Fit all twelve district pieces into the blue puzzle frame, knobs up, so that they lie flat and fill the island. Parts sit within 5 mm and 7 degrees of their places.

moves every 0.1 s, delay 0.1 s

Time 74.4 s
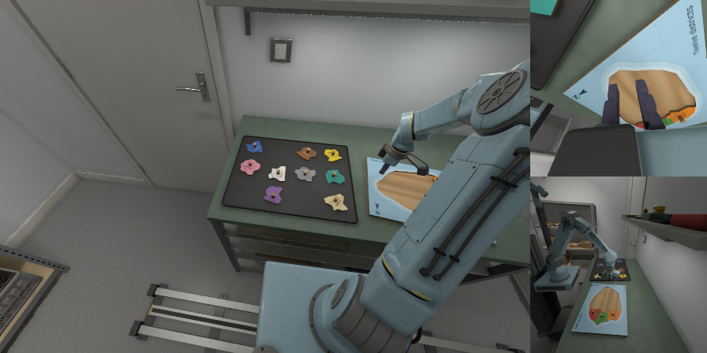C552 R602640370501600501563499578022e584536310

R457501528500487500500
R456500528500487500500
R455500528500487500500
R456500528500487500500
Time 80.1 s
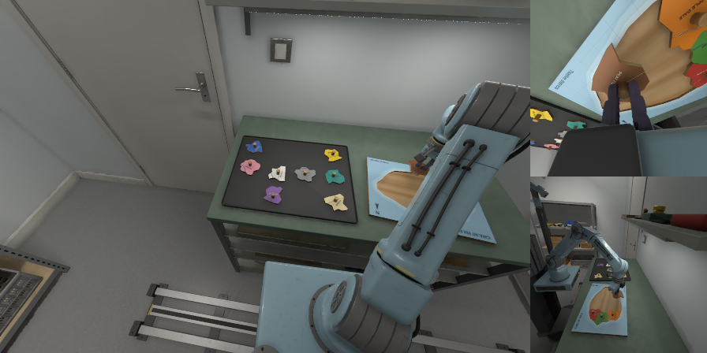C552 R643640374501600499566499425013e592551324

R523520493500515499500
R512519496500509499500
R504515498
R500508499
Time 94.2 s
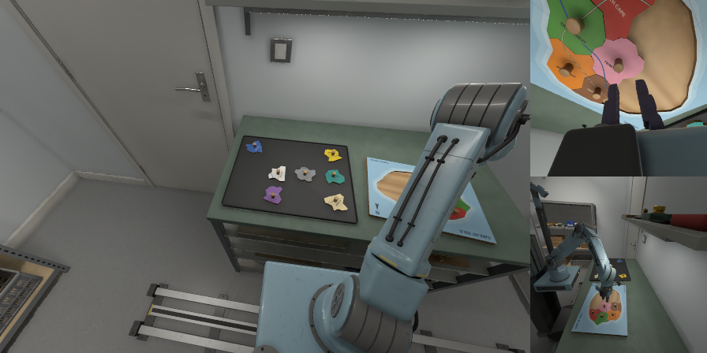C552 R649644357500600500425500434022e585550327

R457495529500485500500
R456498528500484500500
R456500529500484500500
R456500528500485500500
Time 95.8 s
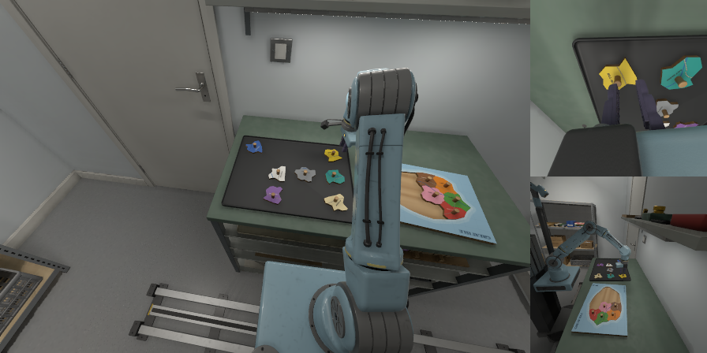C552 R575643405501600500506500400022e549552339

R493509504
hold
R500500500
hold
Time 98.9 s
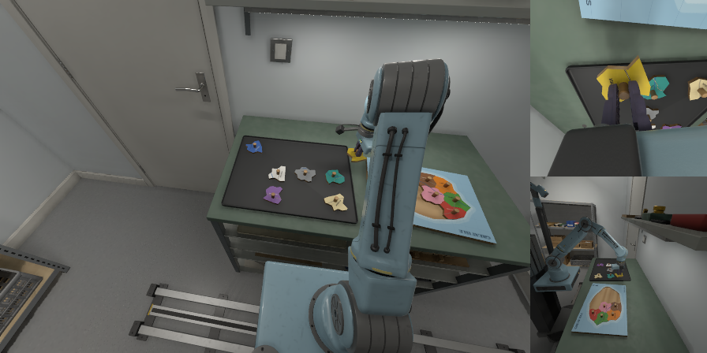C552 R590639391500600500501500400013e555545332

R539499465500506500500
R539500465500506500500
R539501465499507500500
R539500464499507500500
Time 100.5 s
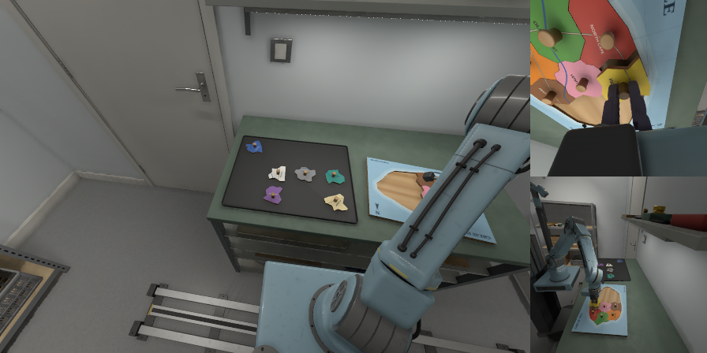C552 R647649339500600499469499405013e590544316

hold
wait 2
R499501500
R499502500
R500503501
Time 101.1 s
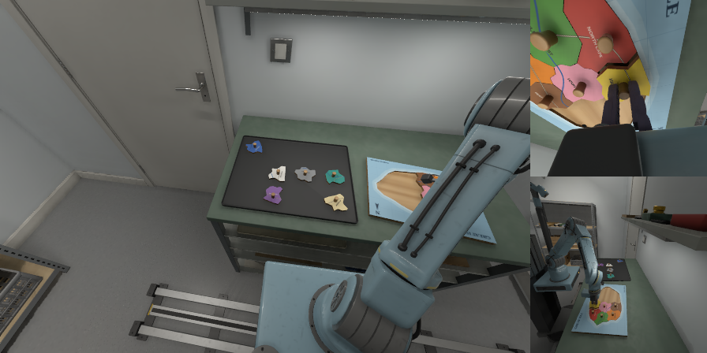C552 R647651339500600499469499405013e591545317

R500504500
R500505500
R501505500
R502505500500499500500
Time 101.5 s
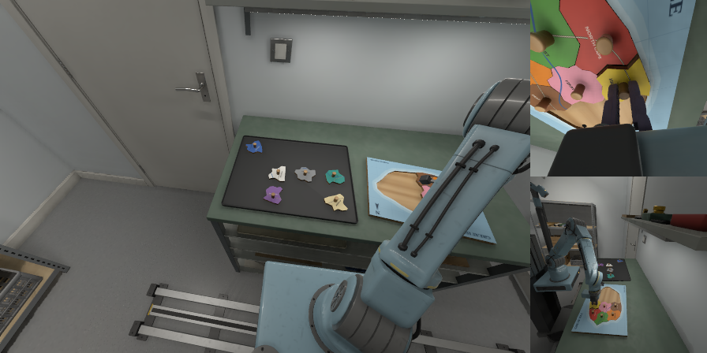C552 R647652339500600499469499405013e592545317

R501503500
hold
hold
R500500500500500500510
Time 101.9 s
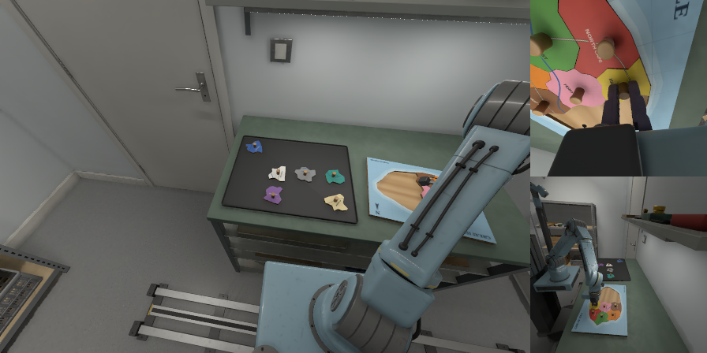C552 R648654339500600499470499405013e593546318

R500500500500500500509
hold
hold
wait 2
R500489501
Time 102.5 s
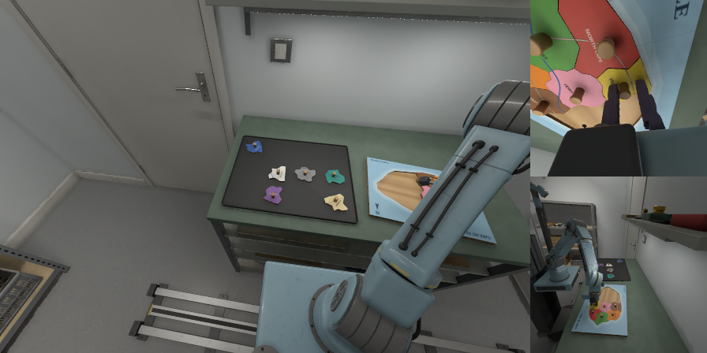C552 R647654339500600499470499405022e593546318

R497477502
R483472503500499500500
R466475504500497500500
R453482505500496500500
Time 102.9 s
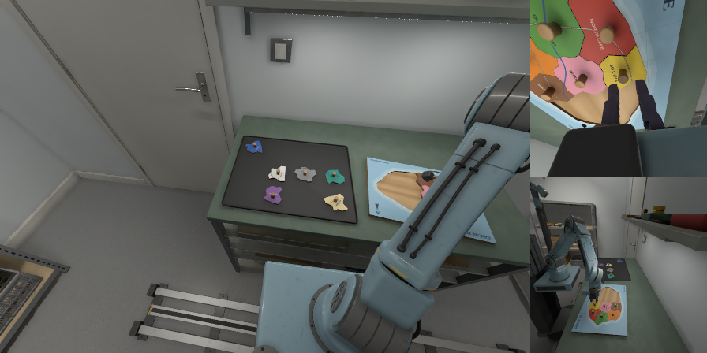C552 R644646340500600499470499404022e588542316

R448490505500495500500
R446496505500495500500
R445498505500495500500
R445499505500496500500
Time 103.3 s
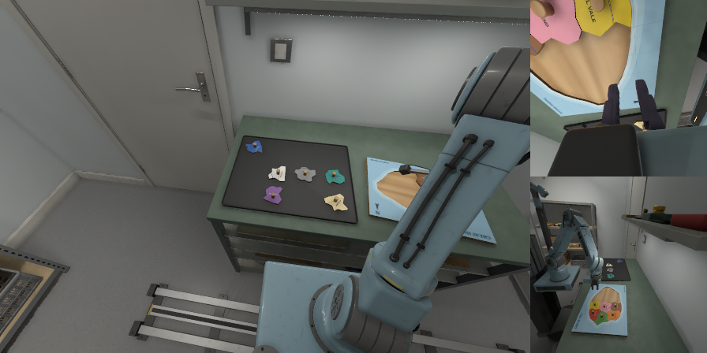C552 R622641342501600500477500403022e573533311

R446500506500496500500
R445500506500495501500
R445500505499495501500
R446500505499495500500
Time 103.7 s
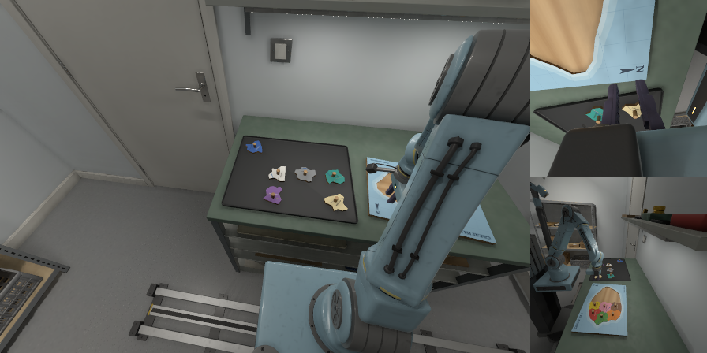C552 R601641344501600500483500401022e560528308

R445500506500495500500
R445500505500495500500
R445500505500495500500
R446500506500495501500
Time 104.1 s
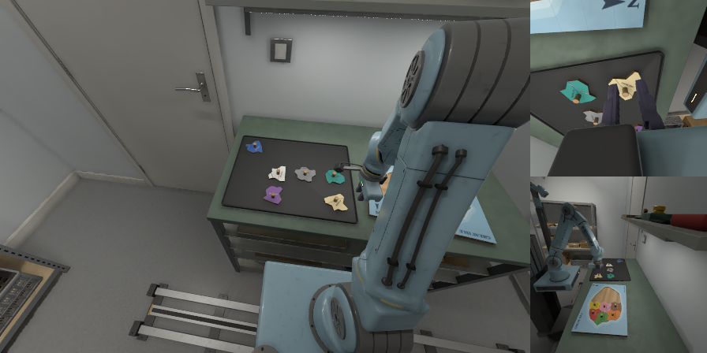C552 R574641347501600500491500400022e548525304

R446500506500496501500
R445500506500496500500
R445500505500495500500
R446500505500495501500
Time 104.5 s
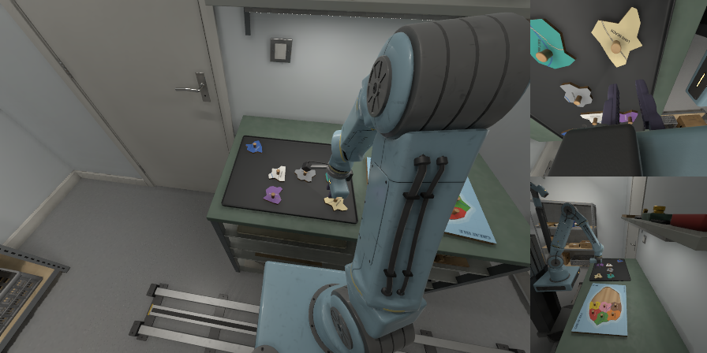C552 R549641350501600500498500400022e537525302

R445500506500495501500
R446502506501495500500
R447503505501495500500
R452504505500496501500
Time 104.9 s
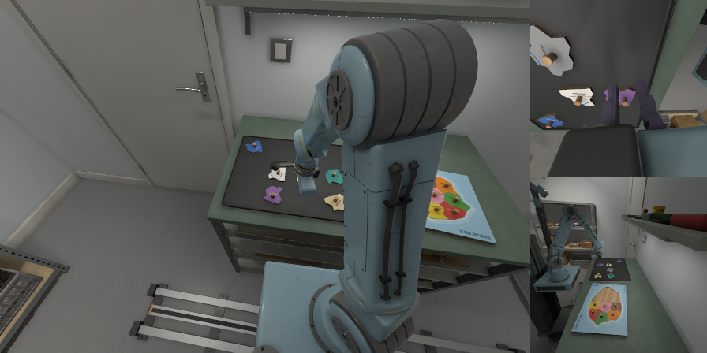C552 R525641352501600500505500400022e526526301

R460507504500497501500
R471511503500497500500
R480513502
R490508502
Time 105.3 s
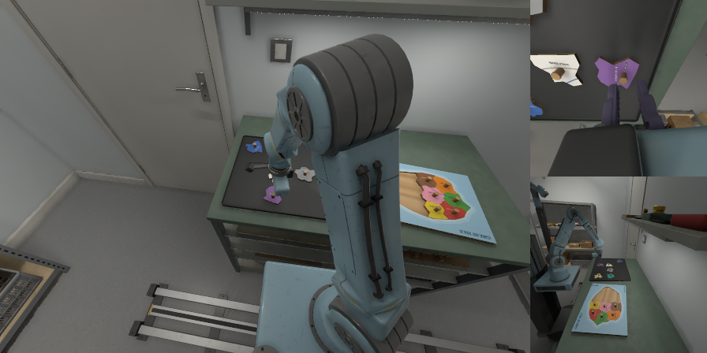C552 R508644354500600500511500401022e517530303

R498502501
hold
hold
R500507500
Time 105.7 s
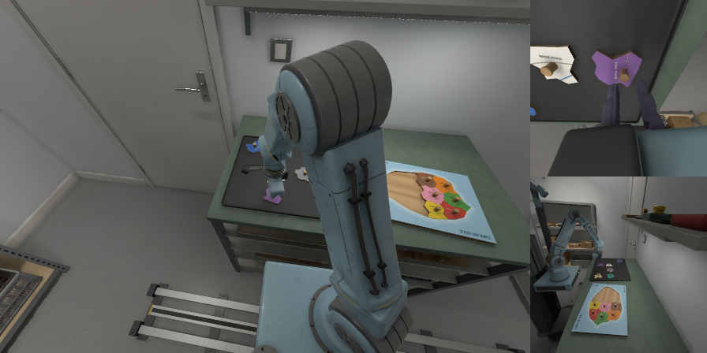C552 R505646354500600500511500401022e515531305

R500514499500499500500
R500518499
R500516500
R500512499
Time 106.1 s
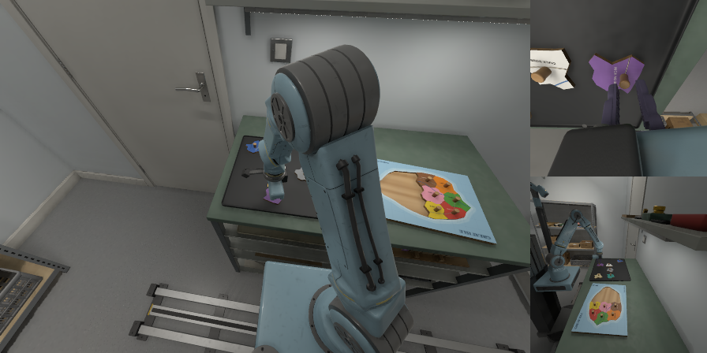C552 R505651354500600500512500401022e514533308

R501508499
R501504499
hold
hold
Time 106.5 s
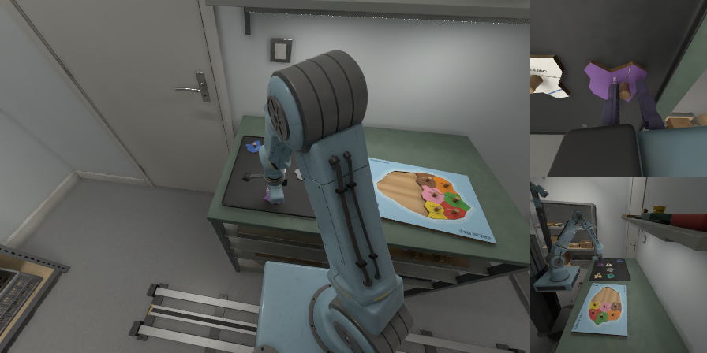C552 R505655354500600500512500401022e513535310

R500500500500500500478
hold
hold
hold
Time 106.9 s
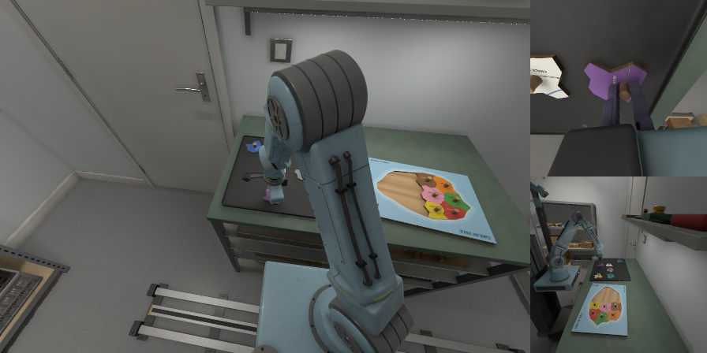C552 R505655354500600500512500401014e513535310

hold
hold
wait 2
R500490499
R503479499
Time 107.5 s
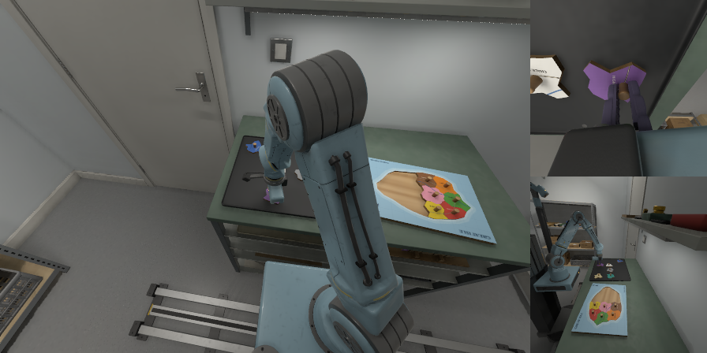C552 R505655354500600500512500401013e513535310

R514471499
R526469498500501500500
R540475496
R548484495500501500500
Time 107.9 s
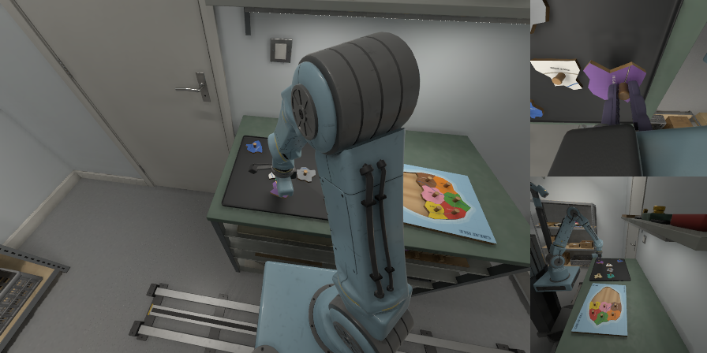C552 R511644353500600501511501401013e519529303

R552492496500502500500
R553496495
R553499495500502500500
R553500495
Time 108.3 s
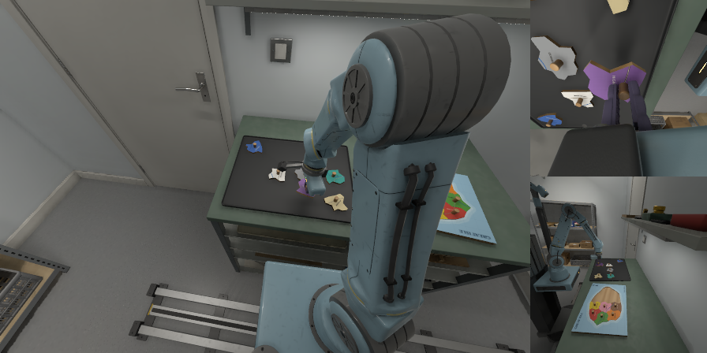C552 R534639351500600501510501400013e531524300

R553500495
R554500495499502499500
R553500495
R553500495500501500500
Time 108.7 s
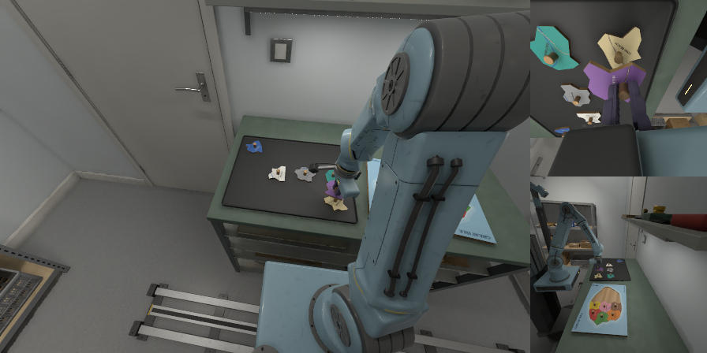C552 R557639349500600500507500400013e541524301

R554500495500502500500
R553500495
R553500496500501499500
R554500495501502499500
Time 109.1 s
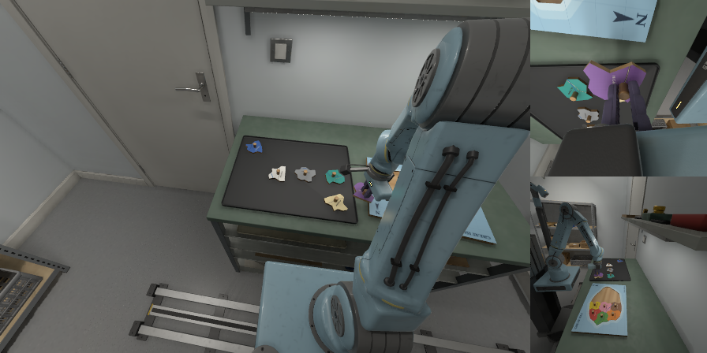C552 R584639346500600500505500400013e552525303

R554500495
R553500495500501500500
R553502495500501500500
R553503495500502500500
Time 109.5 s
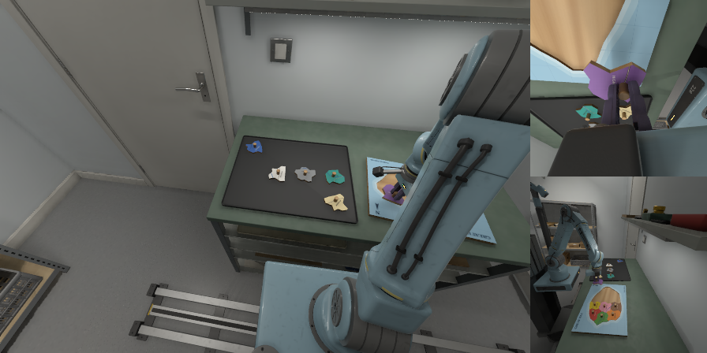C552 R607639344500600500503500400013e564528307

R551507495
R545511496500501499500
R535516497500501499500
R524520498
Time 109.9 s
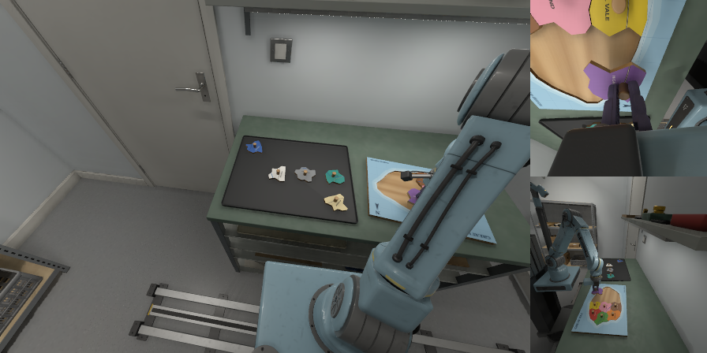C552 R629643341500600500501500400013e577534311

R512519499
R504516500
R501509500
hold
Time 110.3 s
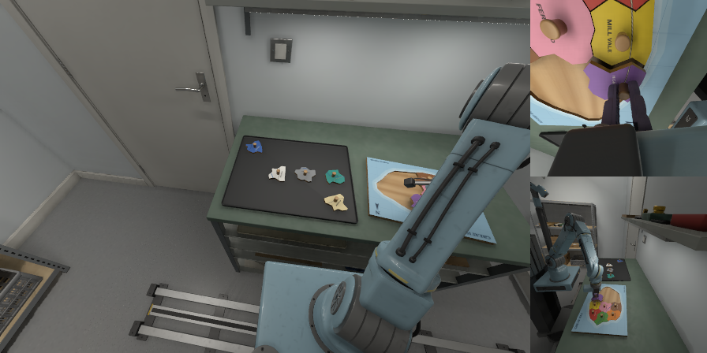C552 R634651341501600500501500400013e584539315

hold
hold
R500502500
R499503500
R499504500
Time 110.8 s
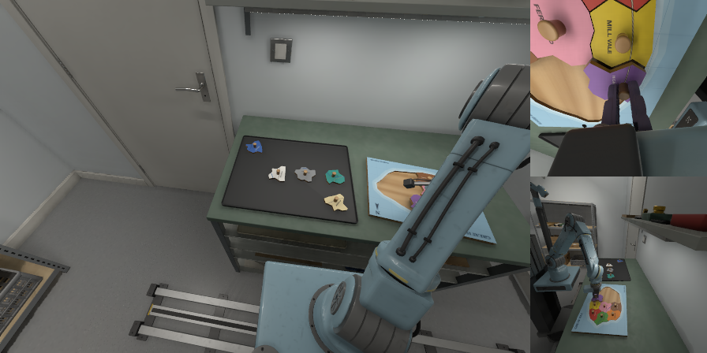C552 R634651341501600500501500400013e585540316

R500505500
R501506500
R501505499
R500503499
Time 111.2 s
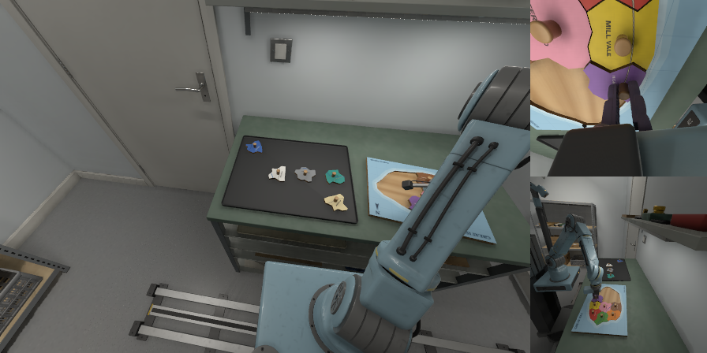C552 R634653341501600500501500400013e585541316

hold
hold
R501500500500500500510
R501500500500500500509
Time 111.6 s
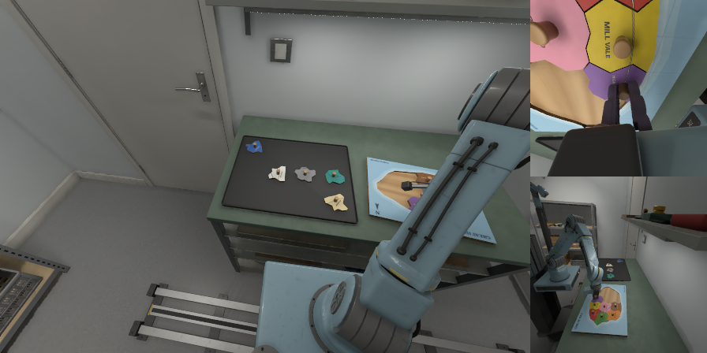C552 R634654341501600500501500400013e586541317

R500500500
hold
hold
hold
R500489501
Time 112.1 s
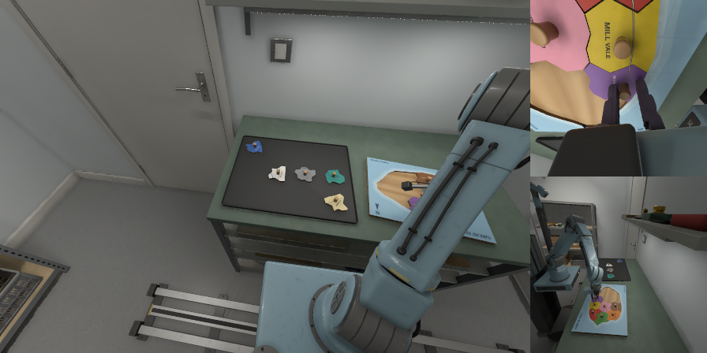C552 R634654341501600500501500400022e586541317

R497478502
R484473506500502500500
R469474511500503500500
R457481514500503500500
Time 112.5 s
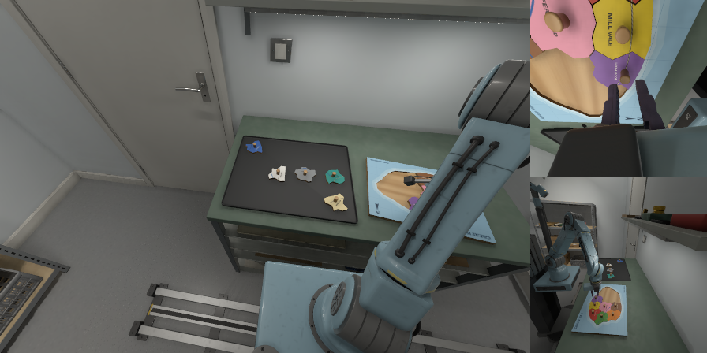C552 R632648342501600500500500400022e581537314

R451489516500503500500
R449496517500503500500
R448499517500504500500
R449499517500504500500
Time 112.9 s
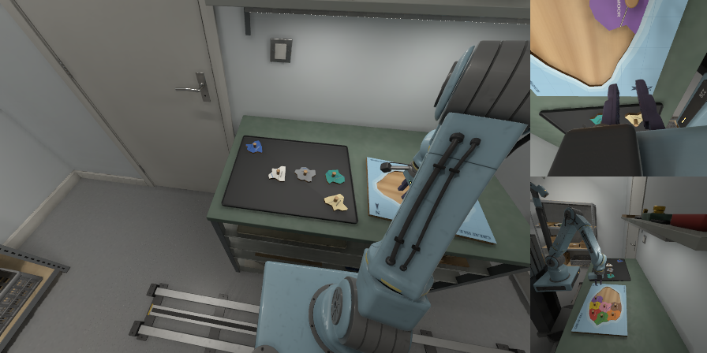C552 R610641349501600500495500400022e566531312

R449500517500504501500
R448500517500503501500
R448500516500503500500
R448500517500504500500
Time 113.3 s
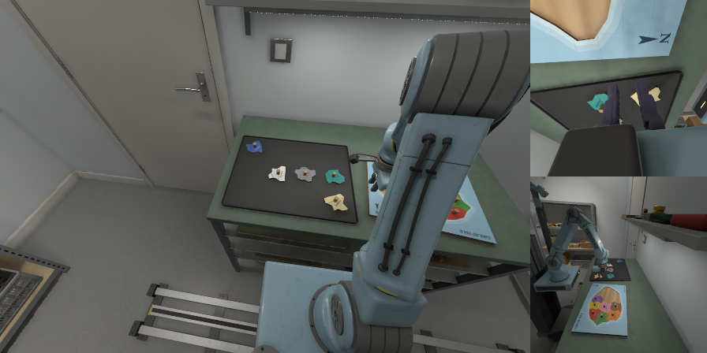C552 R588641356501600500489501401022e553530313

R448500517500504500500
R449500517500503500500
R449500517500503501500
R449500517500504501500
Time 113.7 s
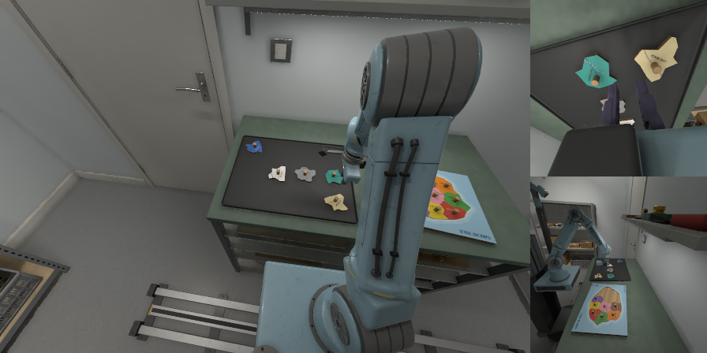C552 R567641363501600500484501401022e540530313

R449500517500504500500
R448501516500503500500
R448501517500503501500
R450501517500504501500
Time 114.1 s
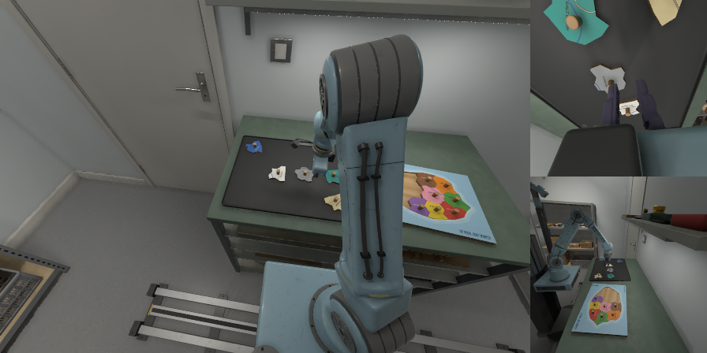C552 R542641371501600500478500403022e527533314

R451502517500504500500
R455505514500503500500
R462508512501502500500
R473511509501502500500
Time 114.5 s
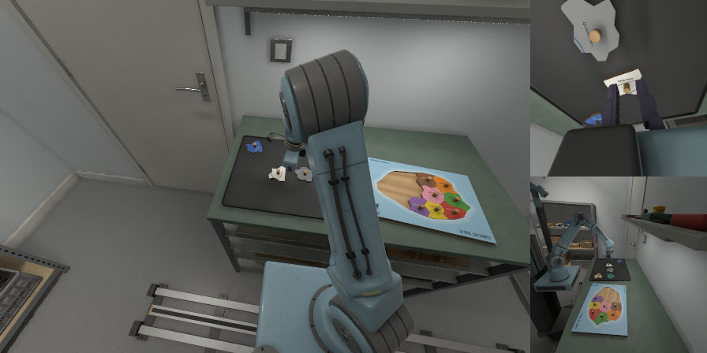C552 R520642379500600500472500404022e515538316

R482512506
R491508503
hold
hold
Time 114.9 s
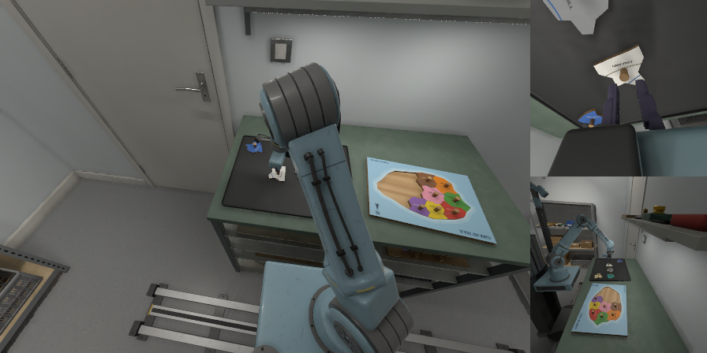C552 R512646381500600501470501405022e510543319

hold
R500507500
R500514500e503506509
R501518500e502508510
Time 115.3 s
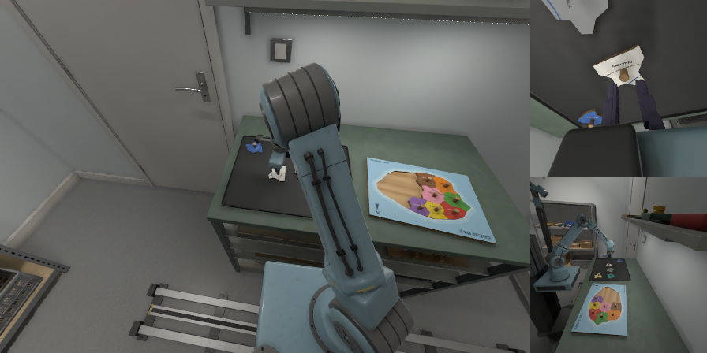C552 R512646381500600501470501405022e510543319

R501516500
R500512499
R499508499
R499504499
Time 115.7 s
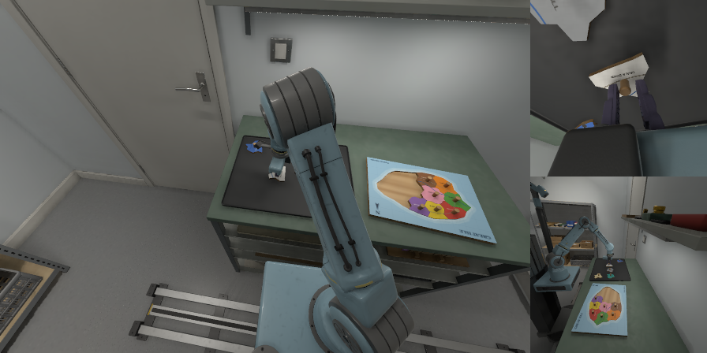C552 R512654381500600501470501405022e510546323

hold
hold
R500500500499500501478
hold
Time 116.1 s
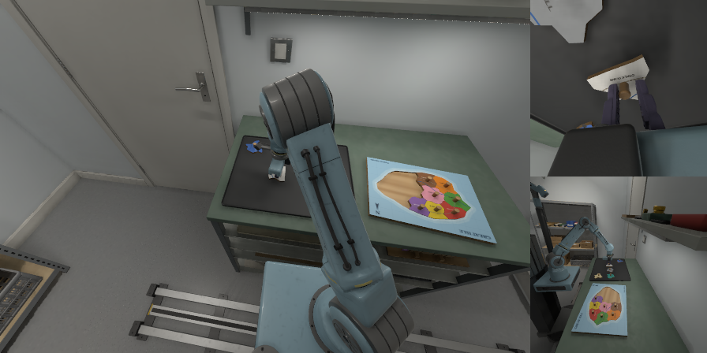C552 R512655381500600501470501405022e509546323

R500500500500500500500
R500500500
hold
hold
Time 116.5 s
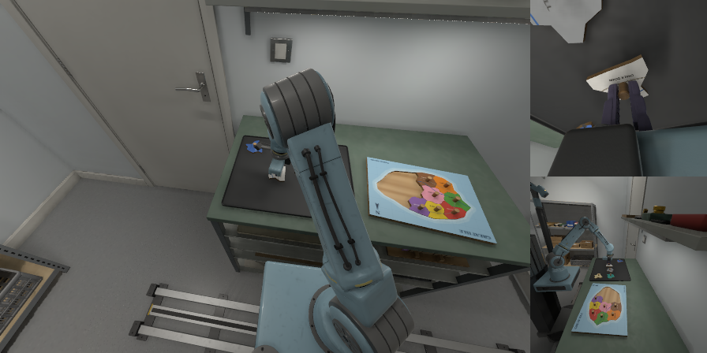C552 R512655381500600500470500404013e510546323

R501490500
R503480500500499500500
R513472499500495500500
R526470499500491500500
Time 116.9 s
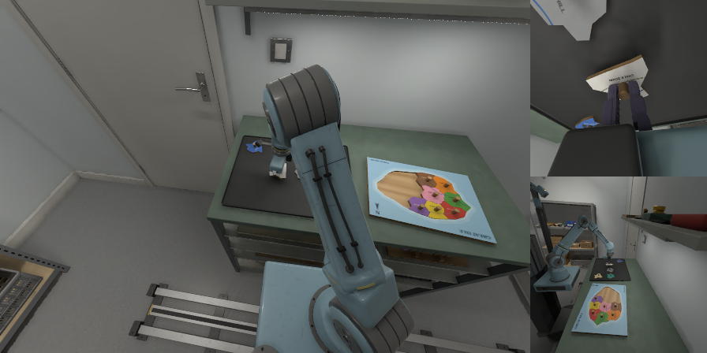C552 R513649381500600500472500404013e511544321

R539474498500487500500
R548483498500483500500
R552492498500482500500
R553496497500482499500
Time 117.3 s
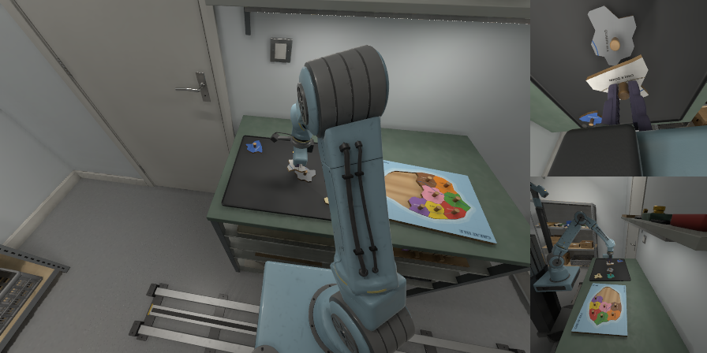C552 R528640380500600500490500400013e523537318

R553498497500481499500
R552499497500481500500
R553500497500481500500
R554500497500481500500
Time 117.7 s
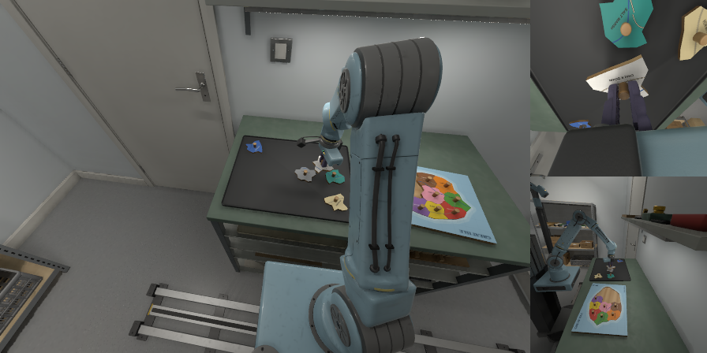C552 R554639379500600500522500403013e537534319

R552500498500482500500
R553500498500482499500
R553500497500481499500
R552500497499481500500
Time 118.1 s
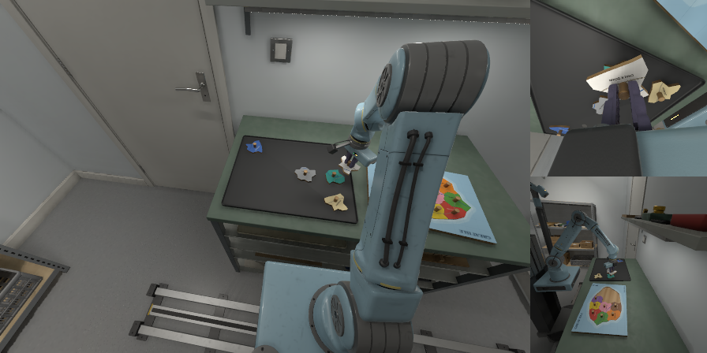C552 R578639377501600500549500413013e551535320

R553500497500482500500
R553500497500482500500
R553500497500481500500
R554501498500481500500
